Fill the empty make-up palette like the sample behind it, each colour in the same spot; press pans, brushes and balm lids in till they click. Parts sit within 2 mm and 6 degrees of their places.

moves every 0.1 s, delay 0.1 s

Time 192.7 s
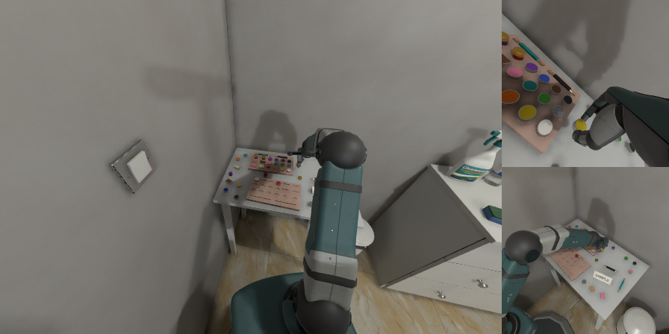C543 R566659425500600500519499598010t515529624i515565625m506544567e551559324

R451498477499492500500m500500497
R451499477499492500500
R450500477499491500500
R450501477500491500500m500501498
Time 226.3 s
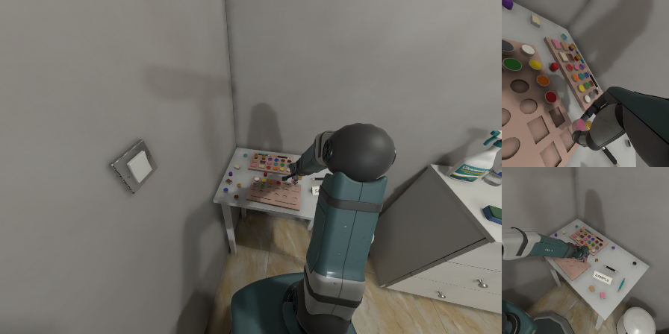C543 R553659393517599502490499600011t515528624i515564625m507544563e544543303

R456506486499491501500
R466506489500493500500
R477506492500495500500
R486505496
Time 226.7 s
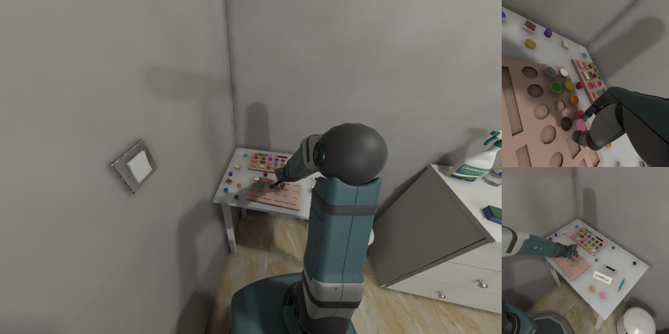C543 R537661387517599504478500598011t515528624i515564625m507544563e539542300

R492503498499499501500
hold
hold
hold
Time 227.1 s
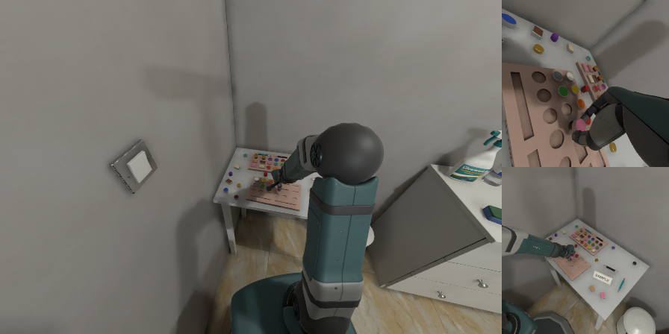C543 R534662387516599504477500597011t515528624i515564625m507544563e538542301

R500504501
R501507501
R501506501
R500504501
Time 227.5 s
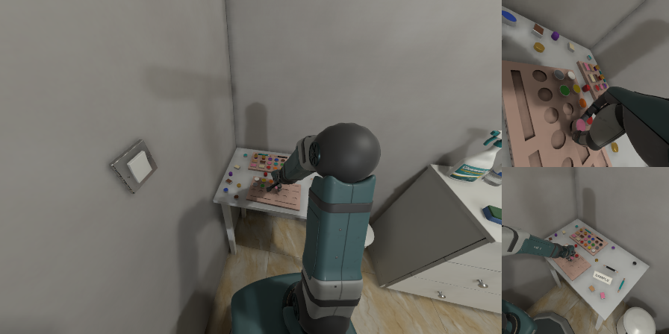C543 R534664387516599503477500597011t515528624i515564625m507544563e538543302

R500504500
hold
hold
R500501500t501507498i501493498
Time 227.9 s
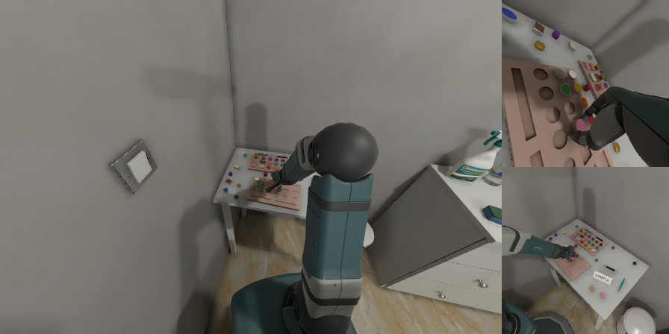C543 R534665387516599504477500597011t515528624i515564625m507544563e537543303

Rt500502499i500498499
R500501500500500500500t500499500i500501500
Rt500497500i500503500
Ri500503500
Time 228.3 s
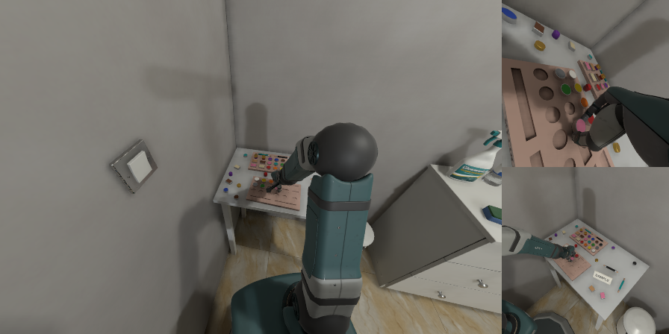C543 R534665387516599504477500597013t515527624i515565625m507544563e537543303

hold
R500499500t500495500i500506500m500500502
R500495500t500494501i500507501m500499506
R501490500t500496500m500500506
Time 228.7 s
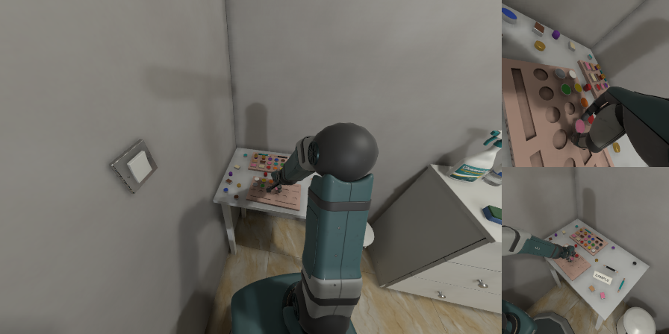C543 R534665387516599504477500597018t515523624i515569625m507544564e537543303

R501492500i500502500m500500506
R500496500m499500505
Rm499500504
R500500500m500500503
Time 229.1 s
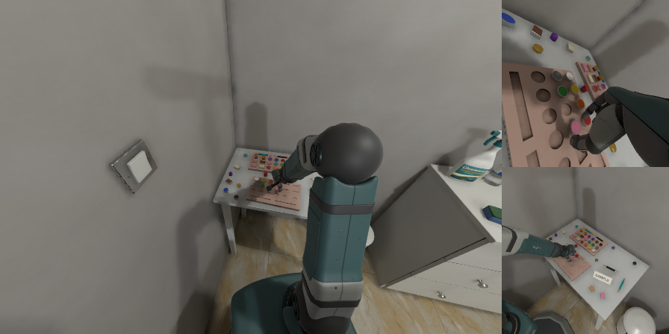C543 R534662387516599504477500597022t515521624i515573625m506544572e538542301

R502500501
R511496506500503500500t501504500i500496500m501500500
R522491511500507501500t501500500i500501500m500500501
R534491517500510502500t501504500i500497500m499500500
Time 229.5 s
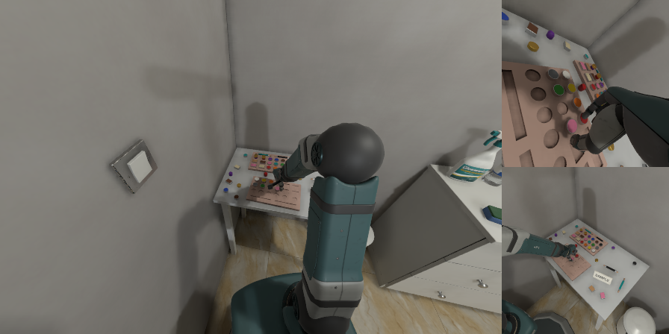C543 R537661388516599503480500598020t515522624i515571625m507544574e538542301

R542493522500512502500t500499500i500501500
R546495525500513502500
R548497524500513502500
R548498523500512502500
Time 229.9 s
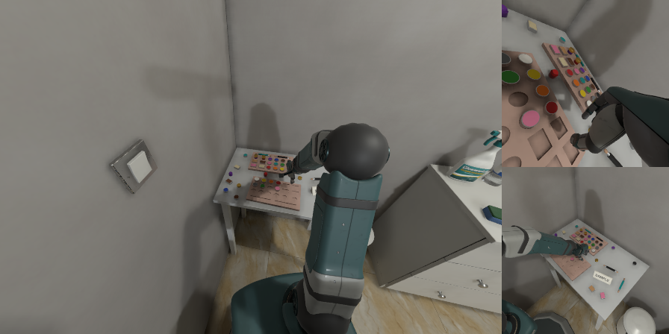C543 R554658398512599500497500600020t515522624i516572625m506544574e543544305

R548498524500511502500
R548499524501511502500
R548499523501511502500
R548500523501510502500
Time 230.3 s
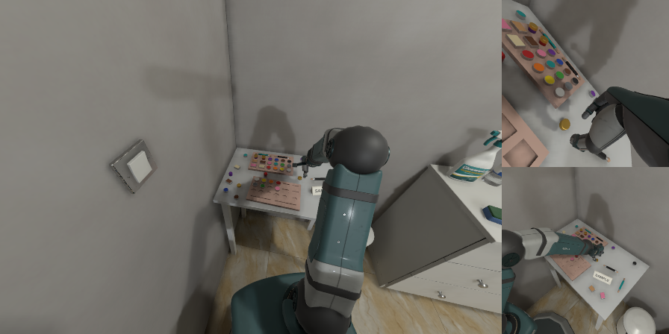C543 R574658408509600498514500599021t515522624i516572625m506544574e550549312

R548500523501510502500
R548501523501510502500
R548501523501509502500
R547502523501509502500
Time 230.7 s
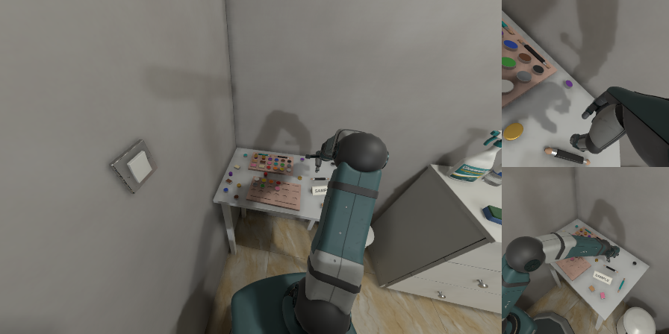C543 R594658418505600498529501596021t515522624i516572625m506544574e559557319

R547503523502509502500
R547504523502508501500
R545505522502507501500
R538506518501507501500
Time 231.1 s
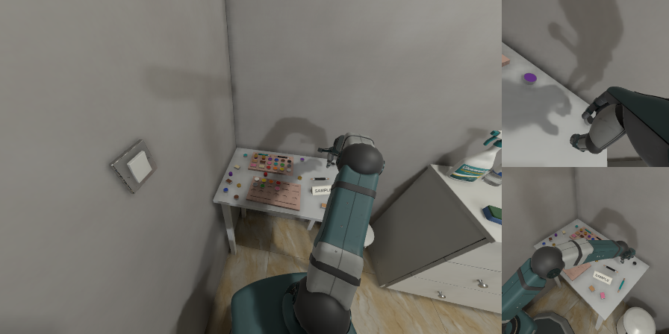C543 R613659428502600499541500591021t515522624i516572625m506544574e568570327

R528506514501505501500
R519505509501503500500
R511504505501502500500
R505502502
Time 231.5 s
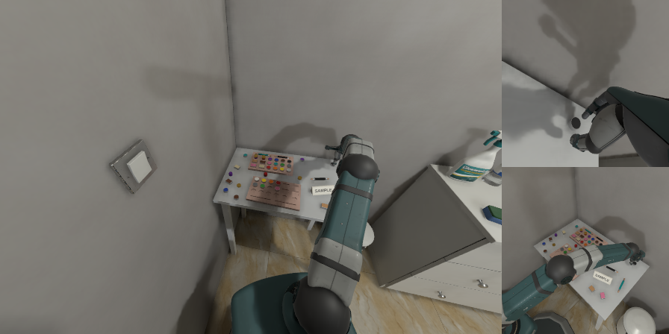C543 R624662434500600499547501589021t515522624i516572625m506544574e574582332

R502501501
hold
hold
R499503505
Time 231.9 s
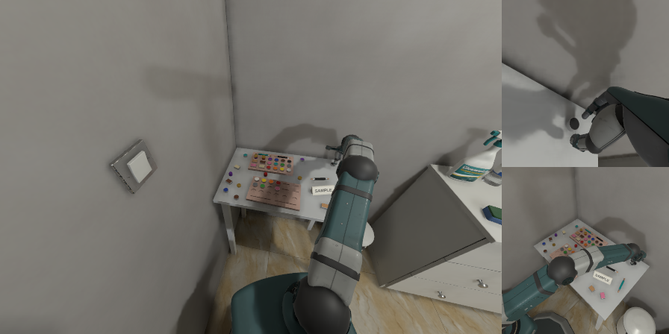C543 R625662434500600500547500588021t515522624i516572625m506544574e575584333

R498508509500499500500
R499511507
R500511502t500504500i500496500
R500508500
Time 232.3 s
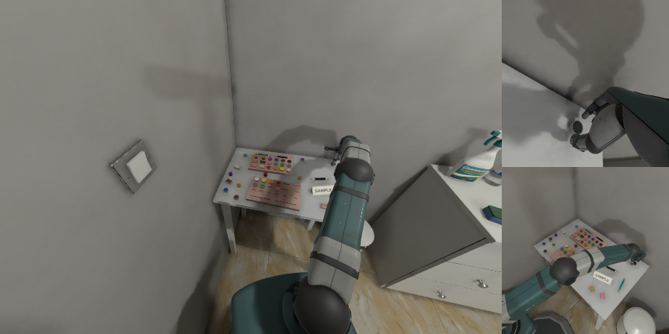C543 R625666437500600500546500589021t515522624i516572625m506544574e575588334

R499506500t500504500
Rt500503500i500496500
R500501500t500503500
Ri499496500
